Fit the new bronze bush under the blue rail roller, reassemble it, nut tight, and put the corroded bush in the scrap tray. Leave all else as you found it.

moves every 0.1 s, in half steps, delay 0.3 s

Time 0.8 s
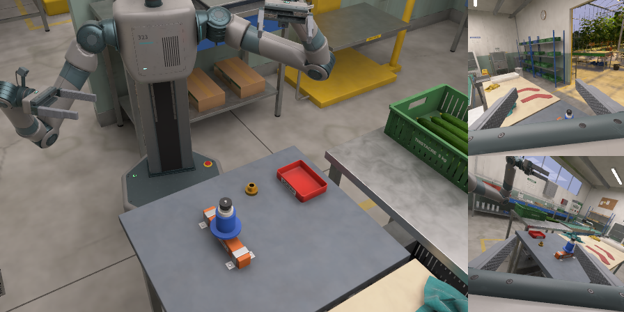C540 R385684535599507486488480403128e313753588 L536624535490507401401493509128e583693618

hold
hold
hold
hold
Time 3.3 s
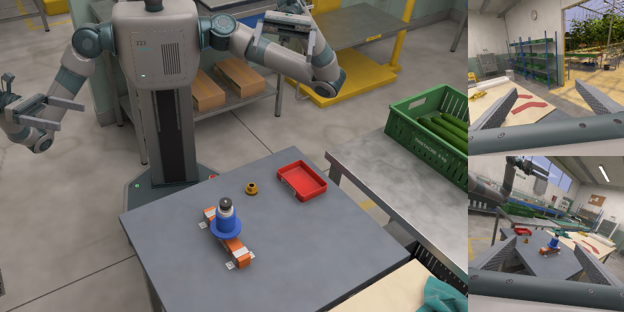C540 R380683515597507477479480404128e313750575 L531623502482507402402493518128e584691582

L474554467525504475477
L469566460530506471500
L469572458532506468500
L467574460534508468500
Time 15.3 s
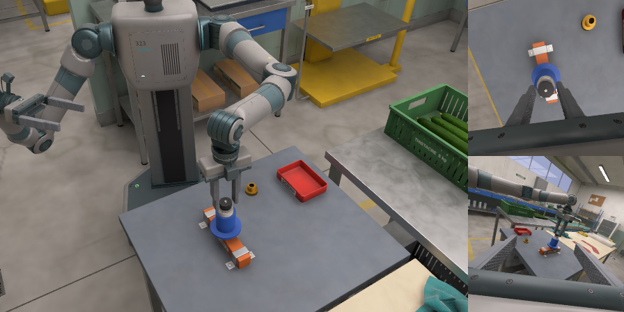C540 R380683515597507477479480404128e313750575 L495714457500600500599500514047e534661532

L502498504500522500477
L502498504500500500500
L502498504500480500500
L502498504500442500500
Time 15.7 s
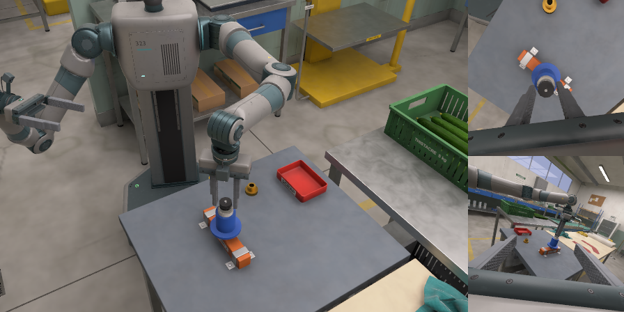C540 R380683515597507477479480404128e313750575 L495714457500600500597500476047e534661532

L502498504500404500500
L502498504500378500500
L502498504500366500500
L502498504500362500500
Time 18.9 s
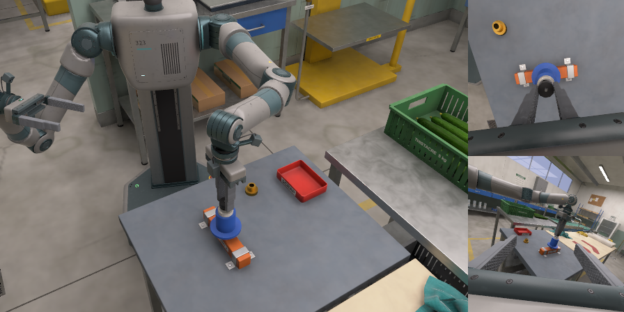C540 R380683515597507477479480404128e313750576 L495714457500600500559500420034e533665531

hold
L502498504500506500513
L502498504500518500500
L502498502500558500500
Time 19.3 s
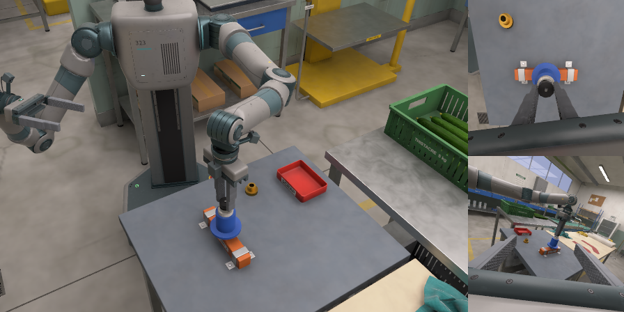C540 R380683515597507477479480404128e313750576 L495714457500600500563500422034e533665531

L502498502500598500500
L502498502500628502500
L500498502500640502500
L502498502498644502500
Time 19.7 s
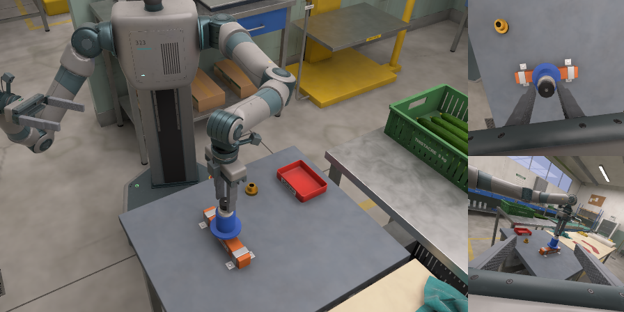C540 R380683515597507477479480404128e313750576 L495714457500600501532500405047e533665531

L502498502498646500500
L502498502498646500500
L502498502500646500500
L502498502500646500500
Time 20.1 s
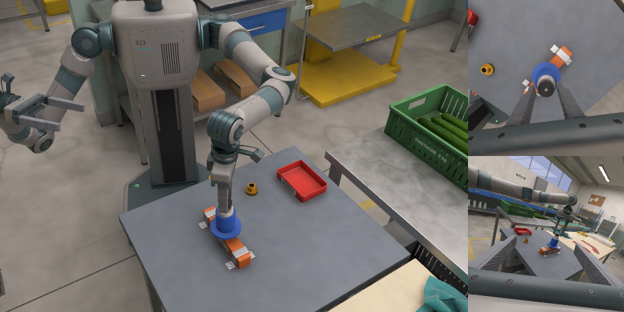C540 R380683515597507477479480404128e313750576 L495714457500600500452500412047e533664531

L502498502500646500500
L502498504500646500500
L502498504500646500500
L502498502500646502500
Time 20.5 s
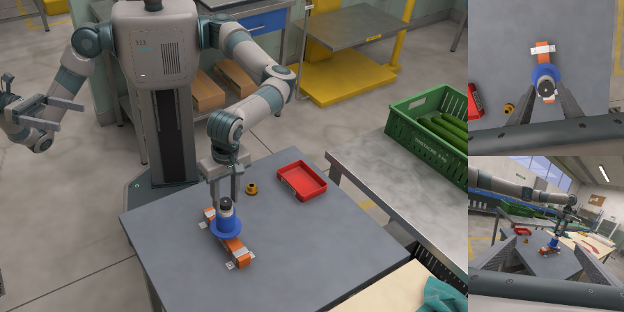C540 R380683515597507477479480404128e313750576 L495714457500600500406500467047e533663531

L502498502500646502500
L502498502500646502500
L502498502500646500500
L502498502500646500500
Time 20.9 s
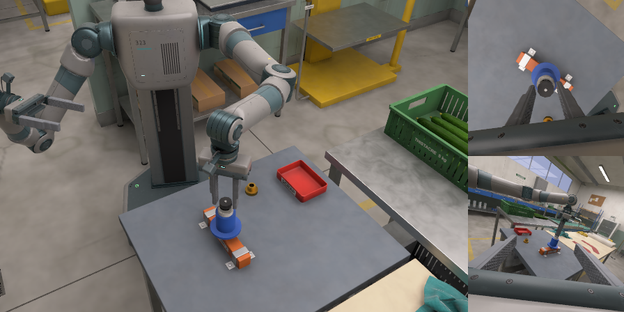C540 R380683515597507477479480404128e313750576 L495714457500600500418500557047e534662532

L502498502500644500500
L502498504500644500500
L502498504500646500500
L502498504500646502500
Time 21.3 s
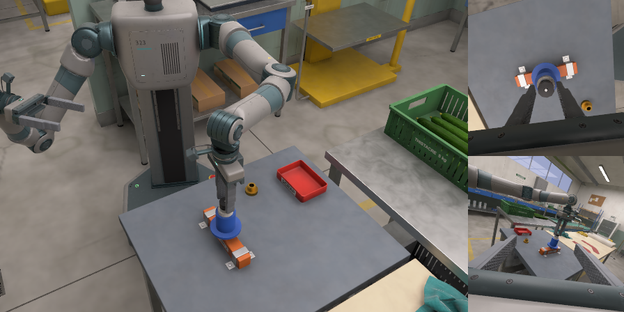C540 R380683515597507477479480404128e313750576 L495714457500600500477500597047e534661532

L502498502500646502500
L502498502500646500500
L502498502498646500500
L502498502498646500500
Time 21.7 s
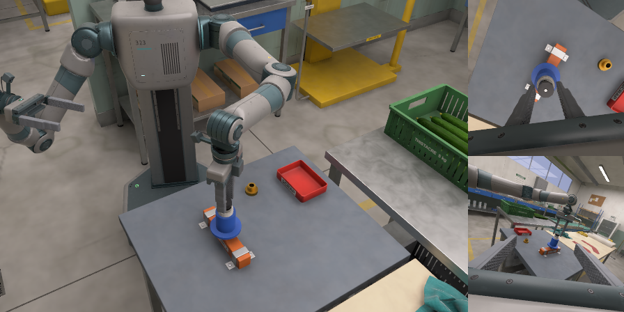C540 R380683515597507477479480404128e313750576 L495714457500600500557500582047e534661532

L502498502500640500500
L502498502500616500500
L500498502500586500500
L500498504500550500500
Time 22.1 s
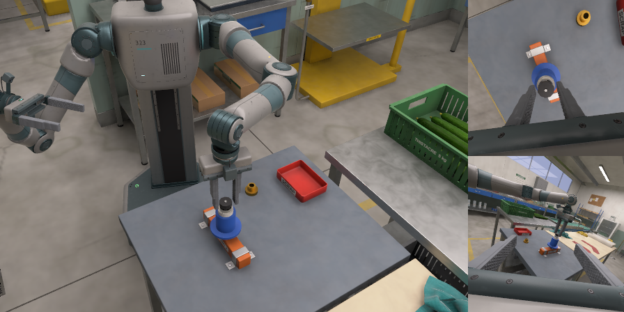C540 R380683515597507477479480404128e313750576 L495714457500600500599500514047e534661532

L502498504500522500477
L502498504500500500500
L502498502500480500500
L502498502500442500500
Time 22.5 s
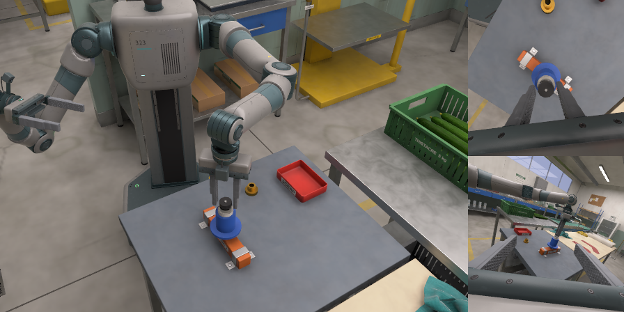C540 R380683515597507477479480404128e313750576 L495714457500600500597500475035e534660532

L502498502500406500500e492510497
L502498502500378500500
L502498502500366500500
L502498502500362500500
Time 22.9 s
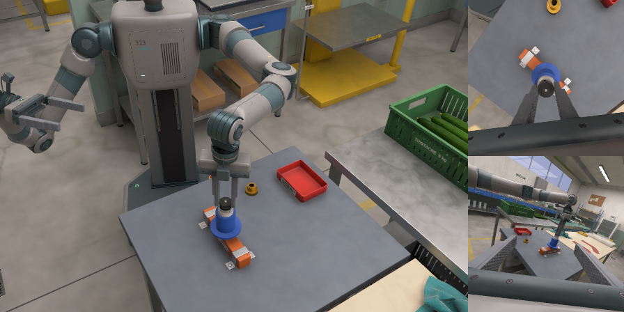C540 R380683515597507477479480404128e313750575 L495714457500600500599500510035e534661532

L502498502500360500500
L502498502500360500500
L502498504500362500500
L502498504500362500500
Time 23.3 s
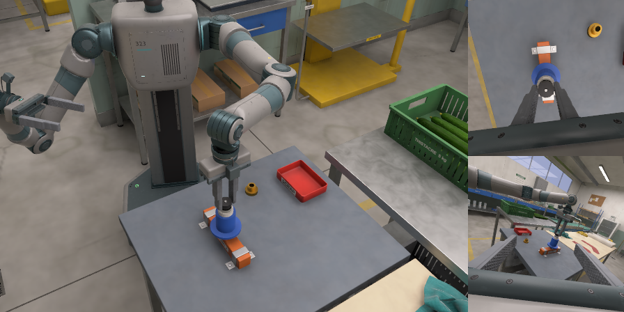C540 R380683515597507477479480404128e313750575 L495714457500600500563500578035e534662532

L502498504500362500500
L502498504500360500500
L502498504500360500500
L502498504500360500500
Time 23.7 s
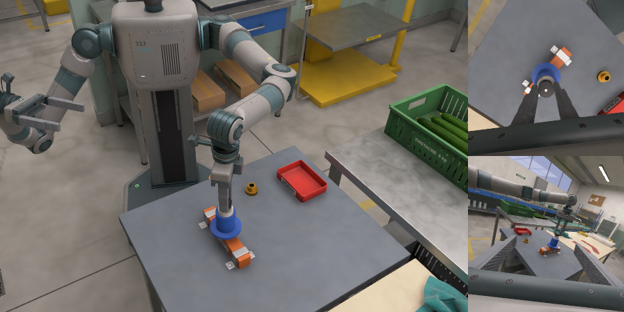C540 R380683515597507477479480404128e313750575 L495714457500600500489500599035e534662532

L502498504500362500500
L502498504500362500500
L502498504500362500500
L502498504500360500500
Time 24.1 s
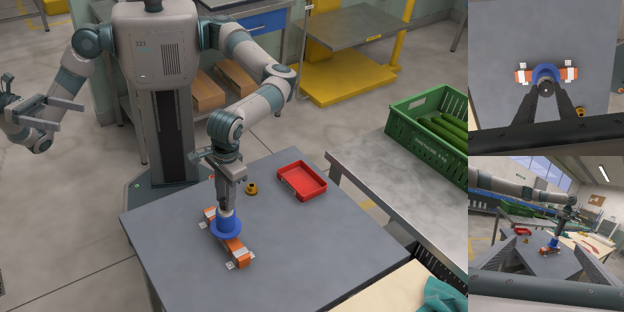C540 R380683515597507477479480404128e313750575 L495714457500600500427500569035e534662532

L502498504500360500500
L502498504500360500500
L502498504500360500500
L502498504500362500500e491512495
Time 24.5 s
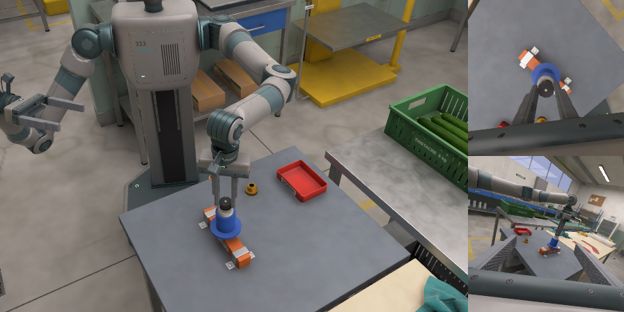C540 R380683515597507477479480404128e313750575 L495714457500600500400500496035e534662532

L502498504500362500500
L502498504500362500500
L502498504500360500500
L502498504500360500500
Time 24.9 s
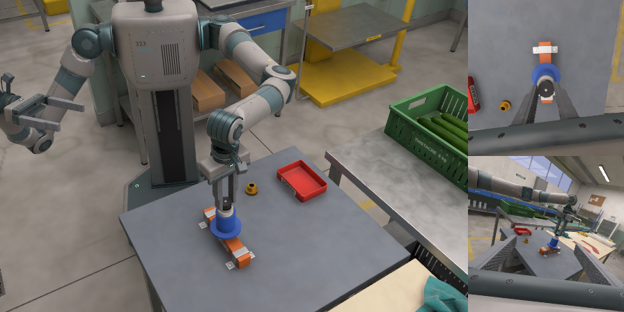C540 R380683515597507477479480404128e313750575 L495714457500600500433500426035e533664531

L502498504500360500500
L502498504500360500500
L502498504500368500500
L502498504500406500500
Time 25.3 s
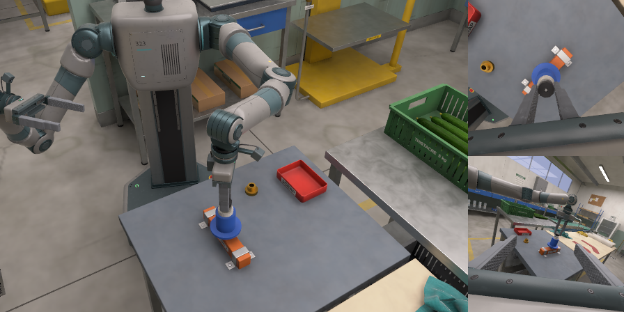C540 R380683515597507477479480404128e313750575 L495714457500600500507500400035e533665531

L502498504500448500500
hold
hold
hold
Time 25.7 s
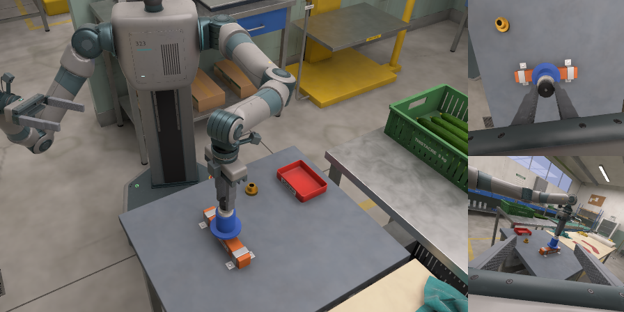C540 R380683515597507477479480404128e313750575 L495714457500600500561500421035e533665531

hold
L502498504500506500512
L502498504500518500500
L502498502500558500500
L502498502500598500500
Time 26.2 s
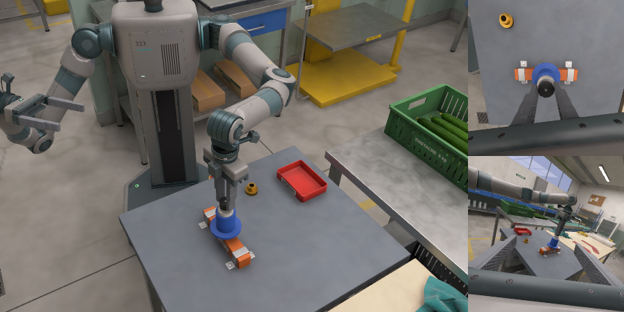C540 R380683515597507477479480404128e313750575 L495714457500600500563500423035e533665531

L502498502500628500500
L500498502500640500500
L502498502500644502500
L502498502500646502500
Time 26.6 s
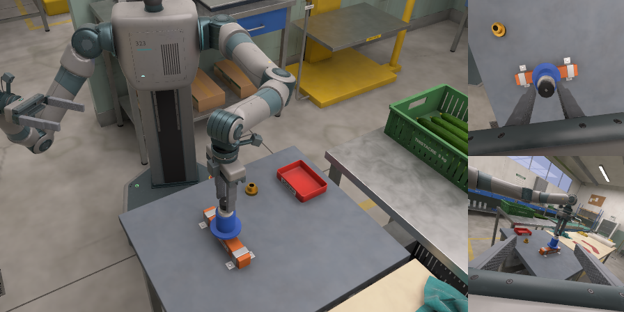C540 R380683515597507477479480404128e313750575 L495714457500600500532500405047e533665531

L502498502498646502500
L502498502498646500500
L502496502498646500500
L502496502500646500500
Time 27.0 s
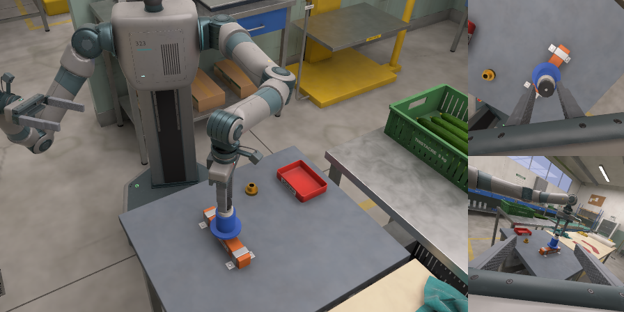C540 R380683515597507477479480404128e313750575 L495714457500600500444500417047e533664531

L502498504500646500500
L502500504500646500500
L502500502500646500500
L502498502500646500500
